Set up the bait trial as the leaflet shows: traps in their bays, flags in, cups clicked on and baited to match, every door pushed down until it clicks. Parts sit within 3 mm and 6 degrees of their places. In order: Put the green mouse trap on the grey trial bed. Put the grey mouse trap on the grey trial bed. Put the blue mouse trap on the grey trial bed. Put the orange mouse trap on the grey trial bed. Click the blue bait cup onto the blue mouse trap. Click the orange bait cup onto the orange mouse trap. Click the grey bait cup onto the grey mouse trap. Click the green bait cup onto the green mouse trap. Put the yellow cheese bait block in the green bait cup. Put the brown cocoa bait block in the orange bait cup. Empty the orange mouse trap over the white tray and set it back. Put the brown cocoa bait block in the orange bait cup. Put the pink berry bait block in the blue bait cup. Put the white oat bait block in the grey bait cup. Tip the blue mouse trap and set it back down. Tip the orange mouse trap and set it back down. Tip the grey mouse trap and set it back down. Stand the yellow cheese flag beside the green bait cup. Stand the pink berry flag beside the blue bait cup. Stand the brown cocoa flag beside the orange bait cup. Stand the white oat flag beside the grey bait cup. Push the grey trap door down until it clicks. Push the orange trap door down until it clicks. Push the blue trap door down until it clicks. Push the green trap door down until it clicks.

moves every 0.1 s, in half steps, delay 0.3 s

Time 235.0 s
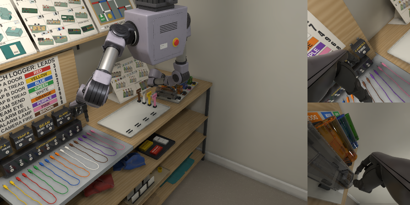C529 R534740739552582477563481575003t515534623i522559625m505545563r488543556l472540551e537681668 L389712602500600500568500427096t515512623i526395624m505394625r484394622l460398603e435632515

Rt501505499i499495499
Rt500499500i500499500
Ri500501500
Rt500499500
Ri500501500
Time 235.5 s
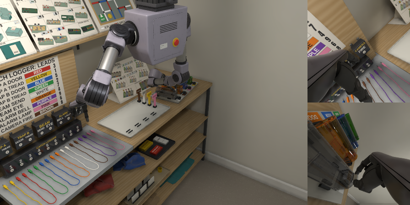C529 R534741739552582477563481575003t515534623i522559625m505545563r488543556l472540551e537681668 L389712602500600500568500427096t515512623i526395624m505394625r484394622l460398603e435632515

Rt500499500i500501500
Rt500496500i500504500
Rt500497500
Rt500497500m500499503r500499503l500499502
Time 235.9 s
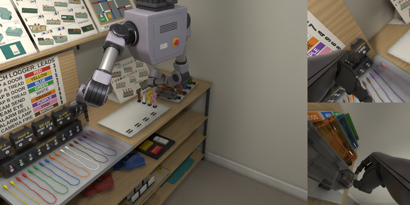C529 R534741739552582477563481575006t514532624i522561625m505545563r488543556l472540551e537681668 L389712602500600500568500427096t515512623i526395624m505394625r484394622l460398603e435632515

Rt500498500i500502500m500499506r500497506l500499504
Rm500500507r500497506l500499505
Rm500500506r500498506l500499505
Rt501499500i500501500m500500506r500500505l500499504
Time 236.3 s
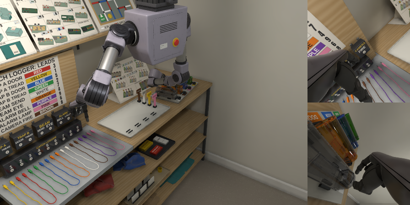C529 R534741739552582477563481575011t514529624i522565625m505545563r488543556l472539552e537681668 L389712602500600500568500427096t515512623i526395624m505394625r484394622l460398603e435632515

hold
Rr500500502
R500498500t500495501i500504501l500500501
R500494500t500492501i501508501
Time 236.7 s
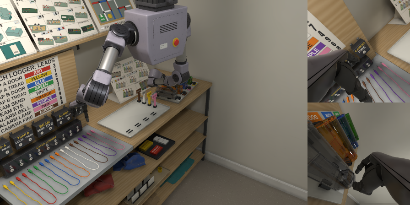C529 R534741739552582477563481575012t514527624i522566625m505544571r489540564l473538558e537681668 L389712602500600500568500427096t515512623i526395624m505394625r484394622l460398603e435632515

R500488500t500489500i501511500
R500480500t500490500i501510500
R502478500
R502478500
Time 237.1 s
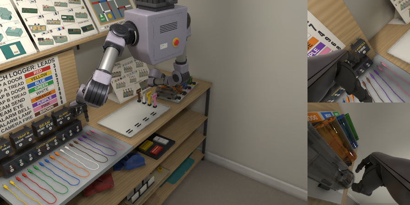C529 R534740739552582477563481575021t515522625i523572626m505544574r489540566l473538559e537681667 L389712602500600500568500427096t515512623i526395624m505394625r484394622l460398603e435632515

R500486500
hold
R500498500
hold
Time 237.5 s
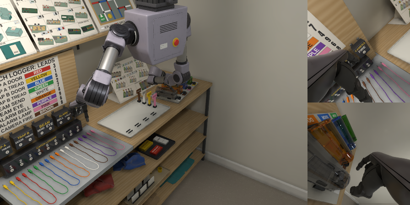C529 R534735739552582477563481575033t515514624i523580626m505544574r489540566l473538560e538681667 L389712602500600500568500427096t515512623i526395624m505394625r484394622l460398603e435632515

hold
B499496500
B498485500
R502500500 B496470500
B494455500
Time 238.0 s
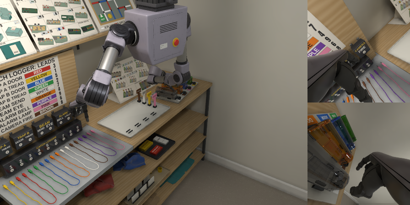C529 R534735739552582477563481575033t515513624i523580626m505544574r489540566l473538560e538681667 L389712602500600500568500427096t515512623i526395624m505394625r484394622l460398603e435632515

B492446500
B491442500
B492444500
B493451500
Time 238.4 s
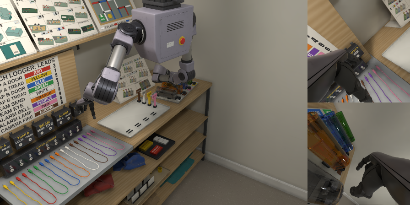C529 R547735749552582477563481575033t515513624i523580626m505544574r489540566l473538560e552681676 L403712612500600500568500427096t515512623i526395624m505394625r484394622l460398603e449632525

B495464500
B497481500
hold
hold
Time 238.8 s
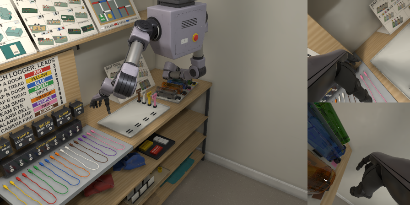C529 R564735760553582477563481575033t515513624i523580626m505544574r489540566l473538560e566681686 L419712623500600500568500427096t515512623i526395624m505394625r484394622l460398603e463632534

hold
hold
hold
hold
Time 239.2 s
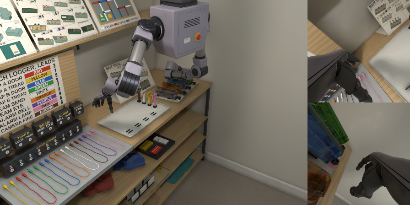C529 R565735761552582477563481575033t515513624i523580626m505544574r489540566l473538560e570681689 L421712624500600500568500427096t515512623i526395624m505394625r484394622l460398603e467632537

R497500504498488500500t500497500i500503500
R493498507496474501500t500494500i501506500
R490498508492458500500t500491500i501509500
R488498512490448500500t500489500i501510500
R488498512490442500500t500488500i501511500
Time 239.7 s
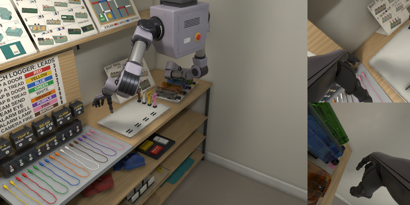C529 R565735762554582479559482579035t515512624i524581626m505544574r489540566l473538560e570681687 L421712624500600500568500427096t515512623i526395624m505394625r484394622l460398603e467632537

R487496514489440502500t500488500i501511500
R487496514489440502500t500489499i501511499
R487496514489438502500t500491498i501509498
R489498514490440500500
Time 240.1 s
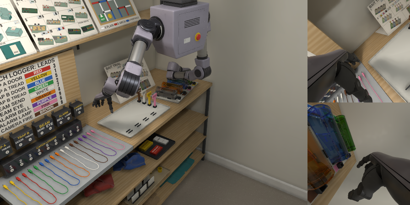C529 R563734765559581494526488596055t515499625i525594626m505544574r489540566l473538560e576680680 L421712624500600500568500427096t515512623i526395624m505394625r484394622l460398603e467632537

R489498514490438500500
R489496516489438502500
R489496514487438502500
R491496515487440502500
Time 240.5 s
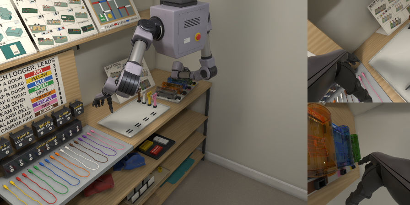C529 R560734768558581510490495599070t515489623i526604625m505544574r489540566l473538560e583678676 L421712624500600500568500427096t515512623i526395624m505394625r484394622l460398603e467632537

R489496516489440502500
R491496517489440502500
R491496517487438502500
R491496517487440502500
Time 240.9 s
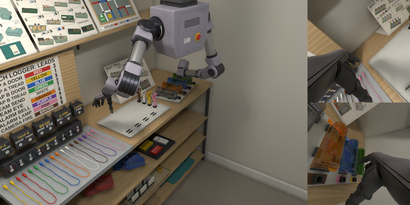C529 R558733772550583527448504586071t515488623i526605624m505544574r489540566l473538560e595675676 L421712624500600500568500427096t515512623i526395624m505394625r484394622l460398603e467632537

R490494519487438502500
R491496517487440502500
R492496519487440502500
R490494519487440502500
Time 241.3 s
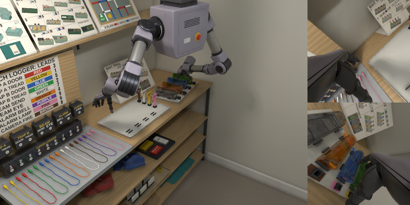C529 R555733776535585539417509555071t515488623i526605624m505544574r489540566l473538560e607670683 L421712624500600500568500427096t515512623i526395624m505394625r484394622l460398603e467632537

R492494521485438501500
R492496521485440501500
R492496521485440501500
R490496519485440501500
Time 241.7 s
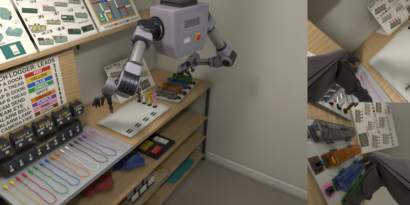C529 R552732780515589543401512510071t515488623i526605624m505544574r489540566l473538560e620660703 L421712624500600500568500427096t515512623i526395624m505394625r484394622l460398603e467632537

R490496520485440501500
R490494522485440501500
R490494522486440499500
R490494522486438499500
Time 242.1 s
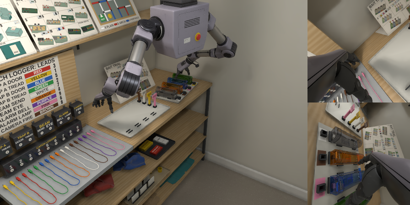C529 R550731783499592539405511472072t515488623i526605624m505544574r489540566l473538560e621654716 L421712624500600500568500427096t515512623i526395624m505394625r484394622l460398603e467632537

R490498522486440499500
R490506520488442500500
R488516518488448500500
R492528511490466498500
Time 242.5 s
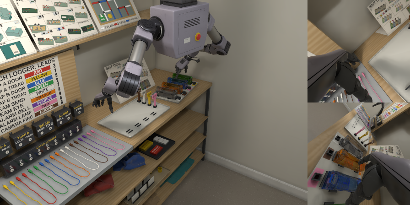C529 R547730787483595525429506430072t515488623i526605624m505544574r489540566l473538560e607658731 L421712624500600500568500427096t515512623i526395624m505394625r484394622l460398603e467632537

R495536505494484499500
R500526500
R500512500500498498500
hold
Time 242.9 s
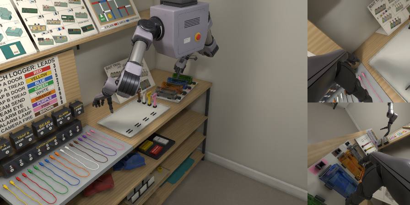C529 R545734790476596513454500411072t515488623i526605624m505544574r489540566l473538560e590662737 L421712624500600500568500427096t515512623i526395624m505394625r484394622l460398603e467632537

hold
hold
hold
hold
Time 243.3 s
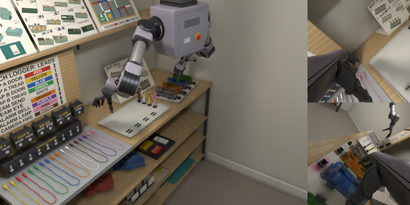C529 R545737790477596512455500411072t515488623i526605624m505544574r489540566l473538560e589663737 L421712624500600500568500427096t515512623i526395624m505394625r484394622l460398603e467632537

hold
Rm500500502
Rm500501517r500499510l500499503
Rm500519539r500505533l501497520
Rm500552547r498536553l497518544
Rm500555534r495563545l490554543
Rm500544512r495561522l488561525
Rm500521500r497531503
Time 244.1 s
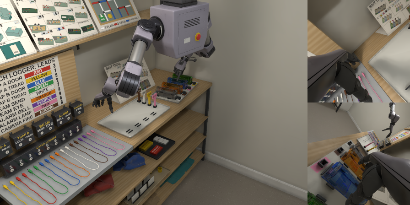C529 R545737790477597512455500411072t515488623i526605624m505545592r489538578l474535565e589663737 L421712624500600500568500427096t515512623i526395624m505394625r484394622l460398603e467632537

Rm500509499r499513498l496517495
Rl498509496
hold
hold
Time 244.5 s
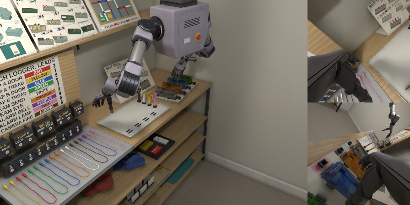C529 R545737790477597512455500411096t515488623i526605624m505603625r484602623l462593607e589663737 L421712624500600500568500427096t515512623i526395624m505394625r484394622l460398603e467632537

hold
hold
hold
hold
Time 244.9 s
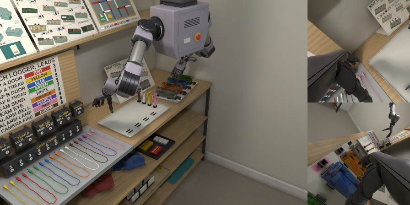C529 R545737790477597512455500411096t515488623i526605624m505606625r484606622l461601604e589663737 L421712624500600500568500427096t515512623i526395624m505394625r484394622l460398603e467632537

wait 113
R499514504496500491500t500508502i499494501m500498500r500498500l500498501
R497530507491500482500t500511502i499491501m500494500r501494500l501495502
R491550506489500482500t500514501i499488501m500491500r501491500l502493503
R495562505493500484500t500513500i499489500m500489500r501490500l502493503
R498552502t500511500i499489500m500489500r501490500l501494502
R498534500499500496500t500510500i499489500m500489500r501489500l501493501
